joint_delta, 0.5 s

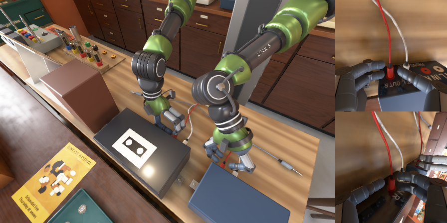R joints -12 18 57 4 -62 -78, 587 -9 43, 16 72 -67, -11 69 72, 24, tips 0 -21 130, 12 20 131, -12 20 131. L joints -19 20 55 -51 -84 -65, 587 167 47, 16 15 -98, 12 98 17, 24, tips 0 21 129, 12 -20 130, -12 -20 130. Torso joints 826. Base. Camera 791 149 500, -46 -41 -79, -60 80 -6

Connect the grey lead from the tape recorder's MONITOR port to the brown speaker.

R528373696488461591499t500500500i500500500m500499500 L532397705577436510499t500500500i500500500m500500500 B500500500
